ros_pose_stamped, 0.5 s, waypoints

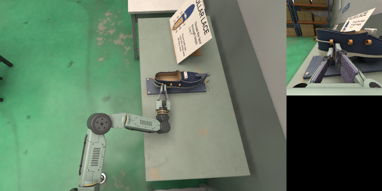R 919 146 90, 78 62 -3, 62 -78 1, 5. Base. Camera 532 -35 1024, 27 24 -93, 67 -74 0
pose: {position: {x: 0.9186, y: 0.1464, z: 0.0900}, orientation: {x: -0.675, y: -0.239, z: -0.660, w: 0.226}}
gripper: {position: 0.0045}
base: {forward: 0.0000, left: 0.0000, turn_left: 0.000}

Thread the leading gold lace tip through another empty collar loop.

pose: {position: {x: 0.8994, y: 0.1021, z: 0.0832}, orientation: {x: -0.638, y: -0.402, z: -0.642, w: 0.139}}
gripper: {position: 0.0000}
base: {forward: 0.0000, left: 0.0002, turn_left: 0.000}
